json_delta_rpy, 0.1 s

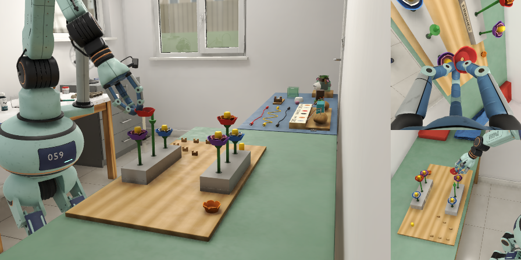R 505 19 217, 43 26 -86, 82 -52 26, 2, tips 0 -9 146, 9 4 147, -7 4 147. Base. Camera 1316 -598 406, -67 70 -25, 73 68 -3

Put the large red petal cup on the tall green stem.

{"arm": {"position": {"x": -9.0, "y": 10.4, "z": 2.6}, "rotation": {"roll": 0.1, "pitch": 0.1, "yaw": -0.6}, "grip": 0.00}}
